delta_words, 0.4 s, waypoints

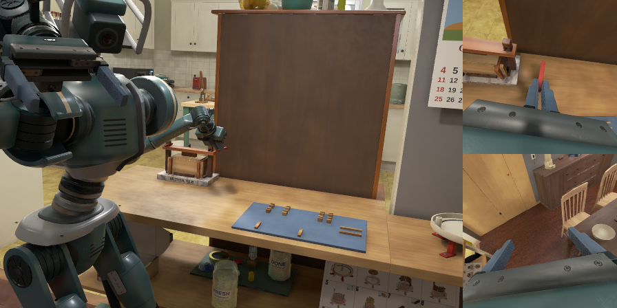R -197 53 520, 63 50 -59, -69 2 -72, 110. L -33 332 1567, 34 68 65, 89 -1 -46, 8. Base. Camera 1324, 1 22 98, 100 -5 0

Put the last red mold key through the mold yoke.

R right 0 L left 59 down 8 away 53 ccw 7 close 8 B500500500
